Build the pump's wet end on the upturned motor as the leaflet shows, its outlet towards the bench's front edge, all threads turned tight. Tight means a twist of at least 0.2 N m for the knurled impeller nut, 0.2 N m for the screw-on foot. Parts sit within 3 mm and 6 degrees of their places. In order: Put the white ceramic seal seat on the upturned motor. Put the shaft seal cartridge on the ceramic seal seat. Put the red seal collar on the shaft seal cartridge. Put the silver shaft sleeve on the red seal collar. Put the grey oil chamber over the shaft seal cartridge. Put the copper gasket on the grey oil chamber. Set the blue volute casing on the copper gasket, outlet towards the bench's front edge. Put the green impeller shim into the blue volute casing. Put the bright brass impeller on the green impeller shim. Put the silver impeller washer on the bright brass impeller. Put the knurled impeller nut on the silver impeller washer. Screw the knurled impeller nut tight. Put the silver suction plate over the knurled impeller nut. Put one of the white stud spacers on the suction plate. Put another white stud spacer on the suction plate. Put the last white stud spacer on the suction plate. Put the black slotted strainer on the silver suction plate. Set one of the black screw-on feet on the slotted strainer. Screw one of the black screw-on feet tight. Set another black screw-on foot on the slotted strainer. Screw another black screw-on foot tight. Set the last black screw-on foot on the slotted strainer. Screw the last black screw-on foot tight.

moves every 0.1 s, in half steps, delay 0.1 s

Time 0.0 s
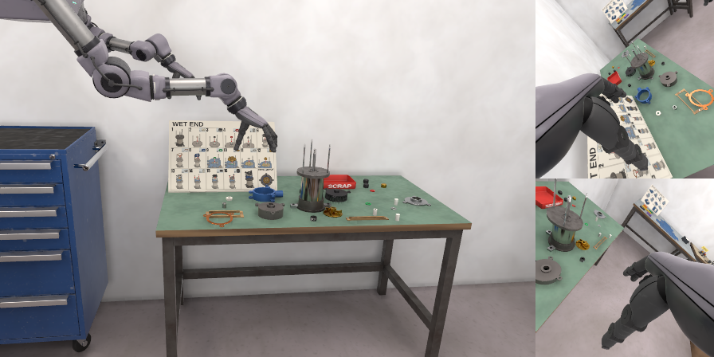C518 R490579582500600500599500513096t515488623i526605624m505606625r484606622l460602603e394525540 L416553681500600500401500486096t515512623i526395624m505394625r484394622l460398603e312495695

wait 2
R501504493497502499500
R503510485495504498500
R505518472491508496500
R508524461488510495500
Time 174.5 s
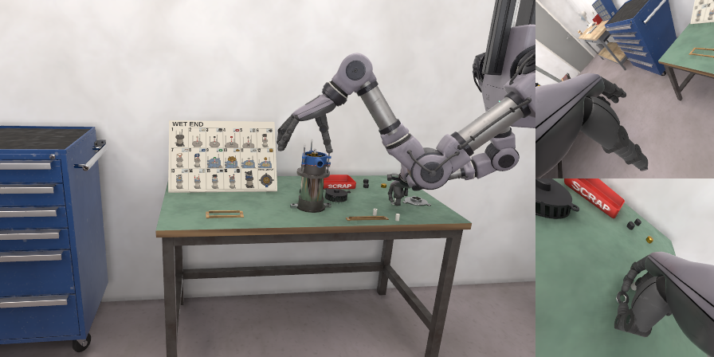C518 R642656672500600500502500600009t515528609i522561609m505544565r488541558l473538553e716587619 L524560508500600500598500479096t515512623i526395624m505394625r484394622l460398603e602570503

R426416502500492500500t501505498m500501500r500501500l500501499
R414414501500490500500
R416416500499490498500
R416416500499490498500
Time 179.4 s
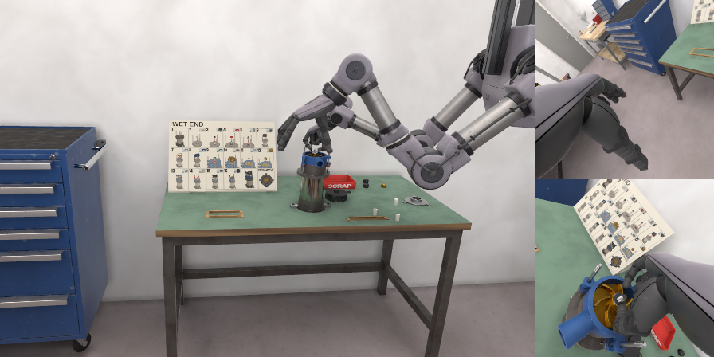C518 R552600668500600500436499577016t515525608i523568609m505543573r489540565l473538559e639580621 L524560508500600500598500479096t515512623i526395624m505394625r484394622l460398603e602570503

R500444500
R498458501
hold
hold
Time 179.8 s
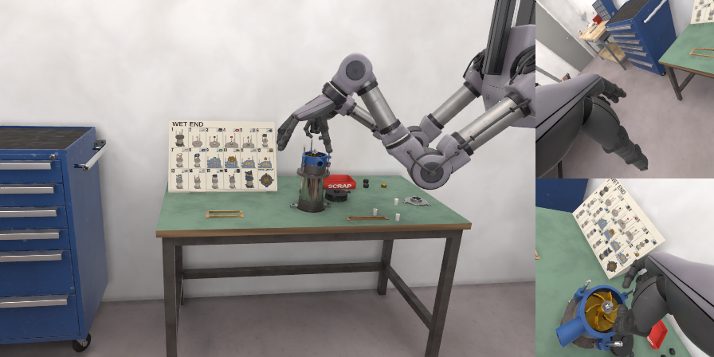C518 R551588668500600500436500577016t515525608i523568609m505543574r489540566l473538559e634577622 L523560508500600500598500479096t515512623i526395624m505394625r484394622l460398603e602570503

R502502499
hold
Rt500500501i500502502m500500501
Rt500494508i501509510m500501511
Rt500481515i502523516m500509532
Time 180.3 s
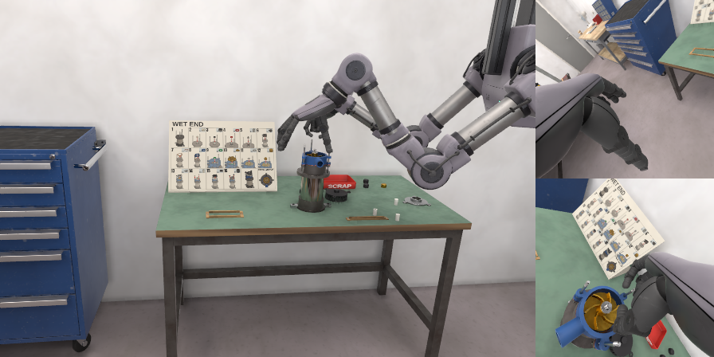C518 R552588668500600500436500577016t515525608i523568610m505543574r489540566l473538559e634576622 L524560508500600500598500479096t515512623i526395624m505394625r484394622l460398603e602570503

Rt500472515i502530513m500537547
Rt500470507i502525505m500560538
Rm500547519
Ri501506498m500529502
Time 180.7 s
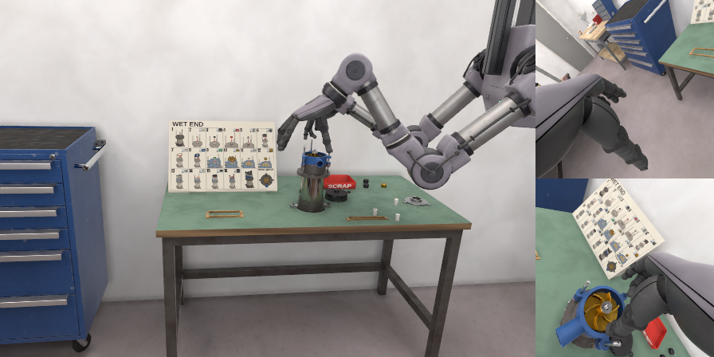C518 R552588668500600500436500577076t515497625i525600626m505576623r489540566l473538559e634576622 L524560508500600500598500479096t515512623i526395624m505394625r484394622l460398603e602570503

Ri500503499m500511499
hold
R505496504500502500500t500506501i500498500m500497500
R523482522500508500500t500510501i499494501m500491500
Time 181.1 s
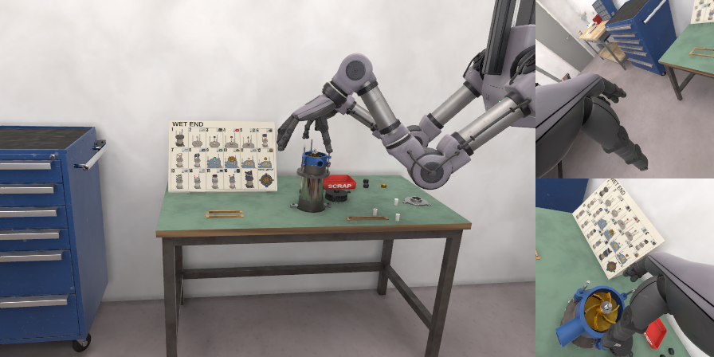C518 R552588668500600500436500577096t515489623i526605625m505606625r489540566l473538559e634576622 L524560508500600500598500479096t515512623i526395624m505394625r484394622l460398603e602570503

R544474540500514500500t500512501i499491501m500488500
R567482559500516500500t500512500i499490500m500489500
R579502569500518500500t500511500i499490500m500489500
R585522572500518500500t500511500i499490500m500489500
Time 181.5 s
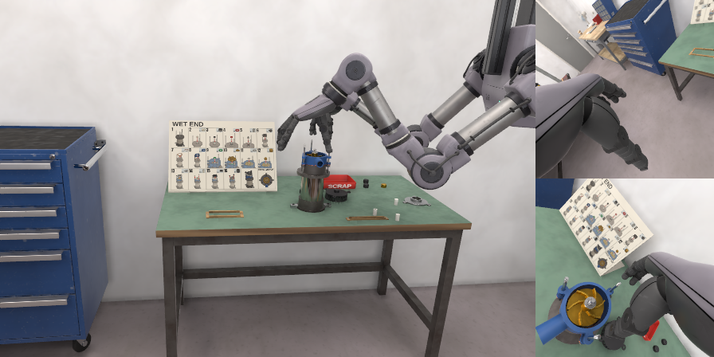C518 R559584676500600500442500582078t515501624i525595626m505594625r489540566l473538559e639577629 L523560508500600500598500479096t515512623i526395624m505394625r484394622l460398603e602570503

R584534570500518500500t500511500i499490500m500489500
R583542569500516500500t500511500i499489500m500489500
R582546567500516500500t500510500i499490500m500489500
R581552565500518500500t500503500m500495500
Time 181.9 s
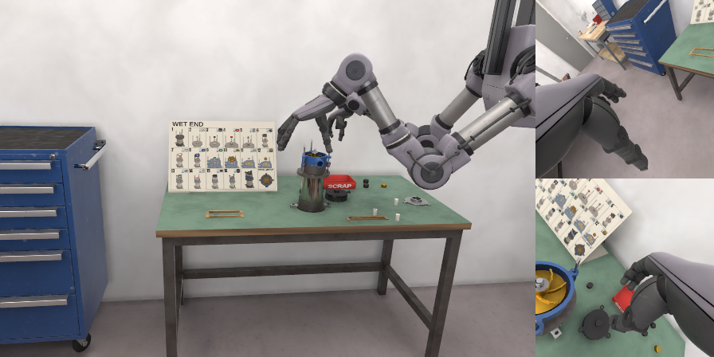C518 R577590690500600500453500588051t515515624i524582626m505580625r489540566l473538559e657580643 L524560508500600500598500479096t515512623i526395624m505394625r484394622l460398603e602570503

R578556564500518500500t500502500i500495500m500496500
R576558561500518500500t500499500i500498500m500499500
R576562561500518500500t501509499i500495499m500495499r500501499l500500499
R576562556500516500500t500501500i500498500m500499500r500500501l500500501
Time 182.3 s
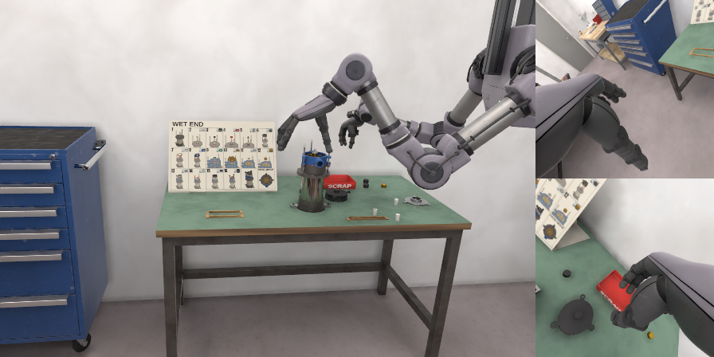C518 R595603705500600500466500594040t515519624i523574626m505573625r489540566l473538559e681576658 L524560508500600500598500479096t515512623i526395624m505394625r484394622l460398603e602570503

R576562556500516500500t500503500i500497500m500498500r500500501l500500501
R578562555500516500500t499498500i500501500m500502500r500500501l500500501
R578562555500516500500m500501500
R582564553500516500500t500499500i500501500l500500499
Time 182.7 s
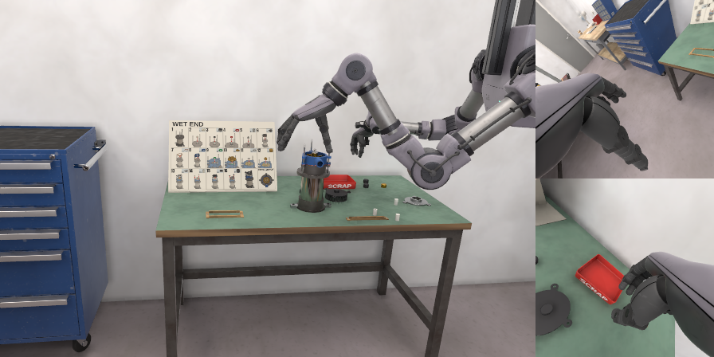C518 R608615715500600500475500597034t515522624i523572625m505571625r489540566l473538560e693571663 L524560508500600500598500479096t515512623i526395624m505394625r484394622l460398603e602570503

R582562553500516500500
R582560551500516500500
R583558553502516499500
R585556552502514499500
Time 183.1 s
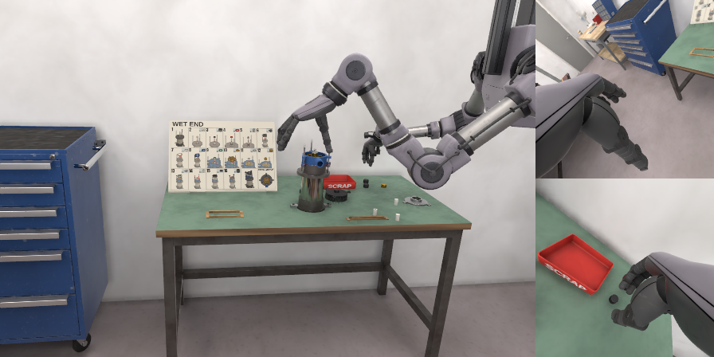C518 R627629728500600499488501599036t515521624i523573625m505572625r489540566l473538559e704564667 L524560508500600500598500479096t515512623i526395624m505394625r484394622l460398603e602570503

R587556551500514500500
R588552548501514502500
R587550546501514502500
R570546537502512499500
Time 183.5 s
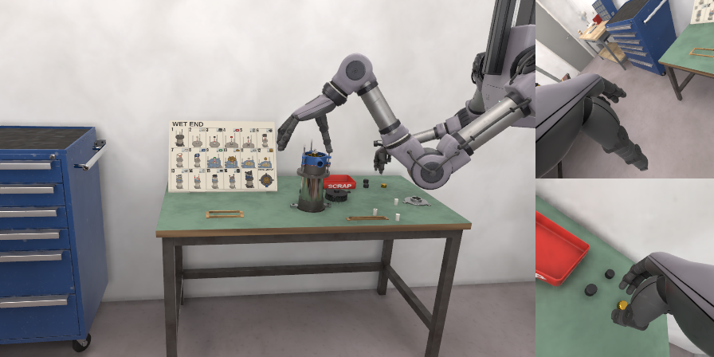C518 R643639737500600499497501600036t515521624i523573625m505572625r489540566l473538559e708562667 L524560508500600500598500479096t515512623i526395624m505394625r484394622l460398603e602570503

R549540528502510499500
R523526513
hold
hold
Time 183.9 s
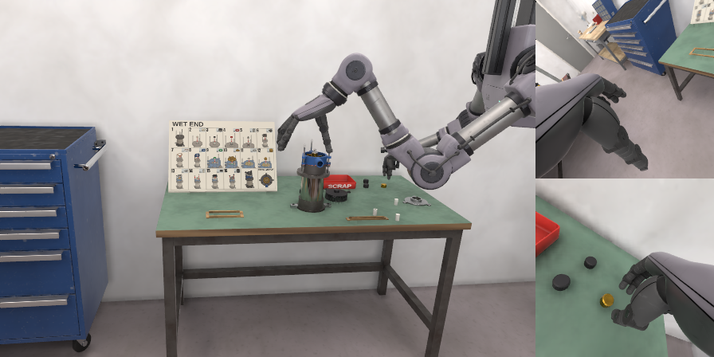C518 R654647743500600500503500600036t515521624i523573625m505572625r489540566l473538559e707564666 L524560508500600500598500479096t515512623i526395624m505394625r484394622l460398603e602570503

R498502501
R493520508
R485540515
R484548513
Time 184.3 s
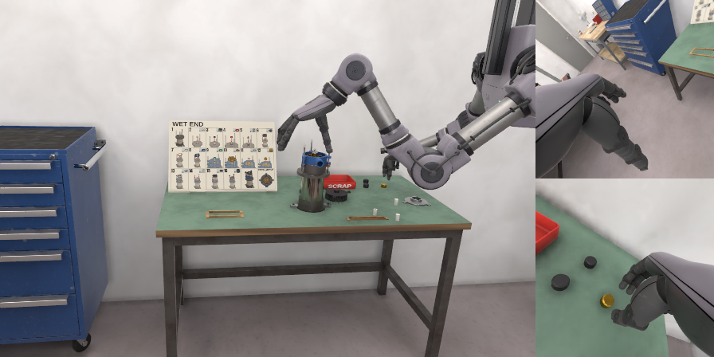C518 R653648744500600500503500600036t515521624i523573625m505572625r489540566l473538559e705566665 L524560508500600500598500479096t515512623i526395624m505394625r484394622l460398603e602570503

R489542506
R497534504
R498526501
R498514501
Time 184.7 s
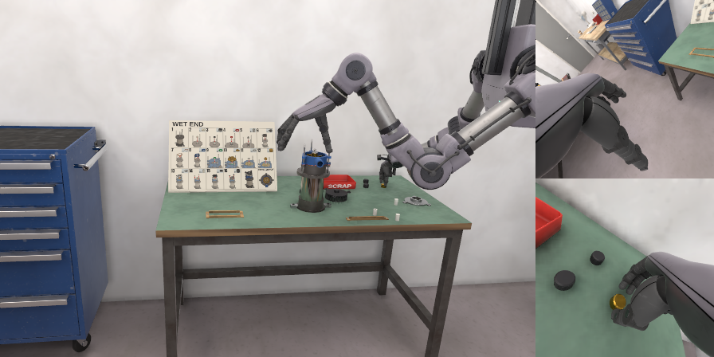C518 R651657745500600500503500600036t515521624i523573625m505572625r489540566l473538559e694572661 L524560508500600500598500479096t515512623i526395624m505394625r484394622l460398603e602570503

hold
hold
R502500499
Rt500501500i500498500m500499500
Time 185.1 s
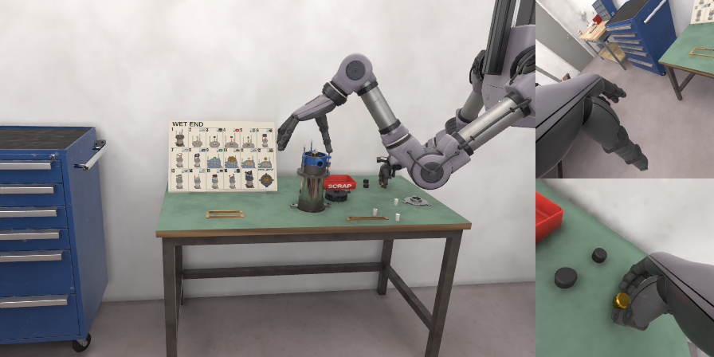C518 R651659746500600500503500600036t515521624i523573625m505572625r489540566l473538559e692573660 L524560508500600500598500479096t515512623i526395624m505394625r484394622l460398603e602570503

Rt500505500i499495500m500495500
Ri499495500
Ri499494500m500495500
Rt500503500i499494500m500495500
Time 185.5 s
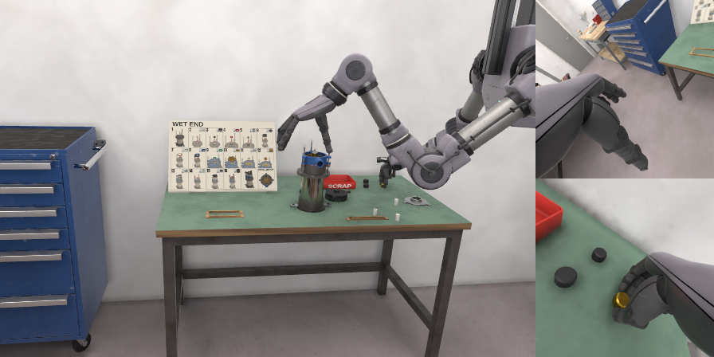C518 R651659745500600500503500600029t515525624i522569626m505568625r489540566l473538559e692573660 L524560508500600500598500479096t515512623i526395624m505394625r484394622l460398603e602570503

Rt500503500i499494500m500495500
Rt500504500i499494500m500495500
Rt500499500i500499499m500495500
Rt500501500i500497499m500499500
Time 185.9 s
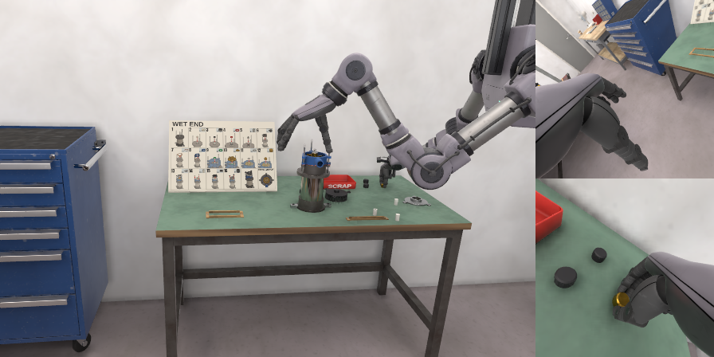C518 R651659746500600500503500600021t515527624i522563626m505563625r489540566l473538559e692573660 L524560508500600500598500479096t515512623i526395624m505394625r484394622l460398603e602570503

Rt501512497i499493498m500496498r500500498l500500499
Rt502523493i499489497m500493496r500500497l500500497
hold
Rt502522493i499488496m500491496r500500497
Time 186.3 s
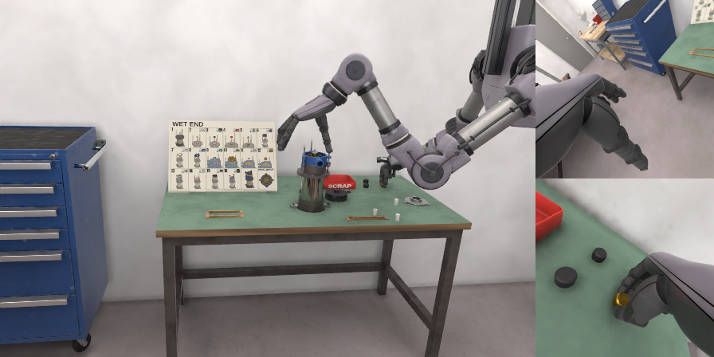C518 R651659745500600500503500600018t515528624i522562626m505562625r489540564l473538557e692573660 L524560508500600500598500479096t515512623i526395624m505394625r484394622l460398603e602570503

Rr500500497l500500498
Rl500500498
Rr500500497l500500498
Rl500501498
hold
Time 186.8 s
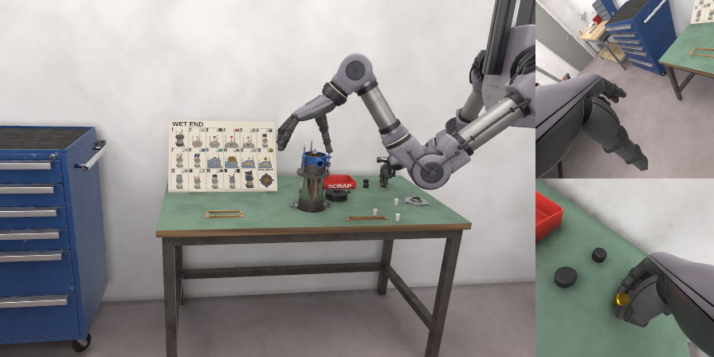C518 R651659745500600500503500600018t514529624i522562626m505562625r489540560l473538554e692573660 L524560508500600500598500479096t515512623i526395624m505394625r484394622l460398603e602570503

R500490500t503521493r500501497l500501498
R498478501
R492464498500496500500
R479454491500490500500r500501499l500501499
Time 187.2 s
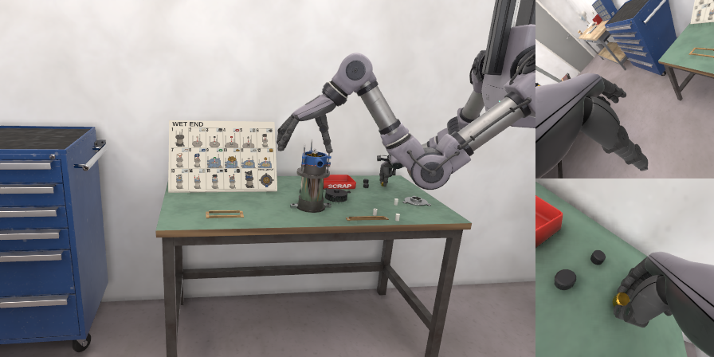C518 R651656745500600500503500600018t515529624i522562626m505562625r488541557l473539552e694573661 L524560508500600500598500479096t515512623i526395624m505394625r484394622l460398603e602570503

R449450478500478500500t504524492i499486495m500489495
R424452464498468501500t504527491i499485495m500488495r500502499l500501499
R407452455498464501500t504528490i499484495l500501499
R409448454499462498500
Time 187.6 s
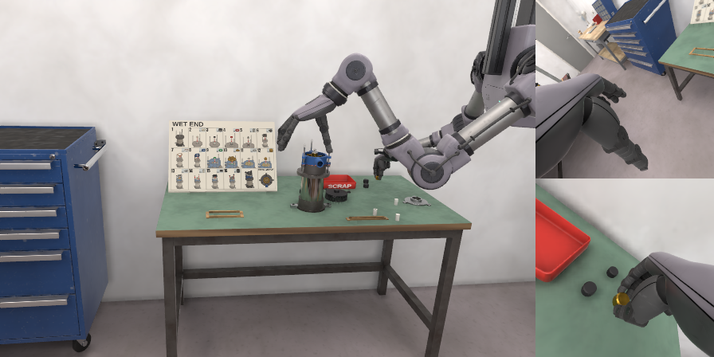C518 R640646740500600500487500599018t515529624i522562626m505561625r488543556l472540551e700569663 L524560508500600500598500479096t515512623i526395624m505394625r484394622l460398603e602570503

R411442453500460500500i499484494
R416440455498462501500
R420436453498462501500
R421432452498460501500
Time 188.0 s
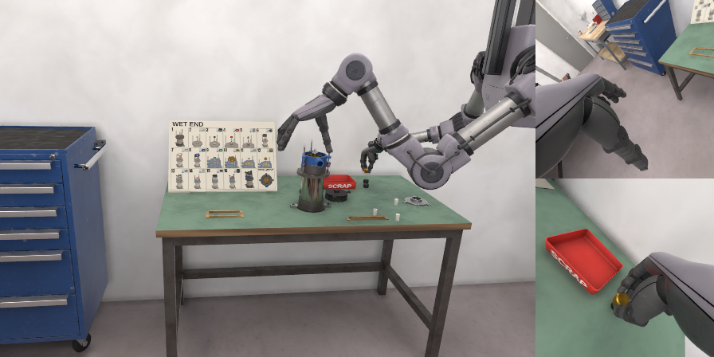C518 R622635730500600500461500592018t515529624i522562626m505561625r488543556l472540551e700567665 L524560508500600500598500479096t515512623i526395624m505394625r484394622l460398603e602570503

R423430451500460500500
R426428452500462500500
R427426449498462501500
R431426449497462499500
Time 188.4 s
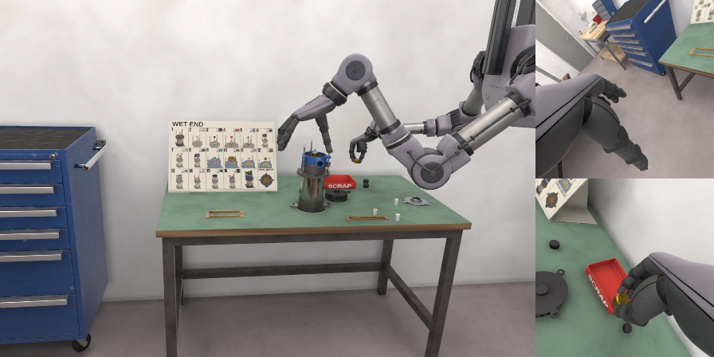C518 R604618718500600501434500575018t515529624i522562626m505561625r488543556l472540551e697564668 L524560508500600500598500479096t515512623i526395624m505394625r484394622l460398603e602570503

R433426448500462500500
R432424446500460500500
R433428443498462501500
R434428442498462501500
